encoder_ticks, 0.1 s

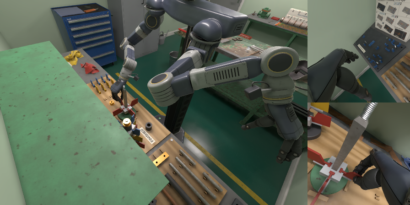R joints 47 41 -107 108 9 -67 64, 414 -25 105, -1 12 -99, 98 20 2, 2, tips 15 37 125, 24 54 126, 7 54 126, -10 42 56, -22 42 51. L joints 28 86 57 105 -72 -93 -34, 179 620 423, 0 0 -100, 2 -100 0, 96, tips 15 12 123, 21 -106 124, 4 -106 125, -13 -107 122, -28 -104 102. Torso joints 731. Base. Camera 584 617 791, -38 -56 -74, -86 50 7
2581,2513,826,3276,2146,1280,2779,2,15,37,125,24,54,126,7,54,126,-10,42,56,-22,42,51,2364,3030,2699,3242,1233,989,1656,96,15,12,123,21,-106,124,4,-106,125,-13,-107,122,-28,-104,102,731,0,0,2048

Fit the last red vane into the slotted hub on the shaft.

2580,2519,835,3289,2156,1268,2774,5,15,35,125,24,57,126,7,57,126,-11,43,56,-21,41,52,2364,3031,2699,3243,1233,989,1656,96,15,12,123,21,-106,124,4,-106,125,-13,-107,122,-28,-104,102,731,0,0,2048
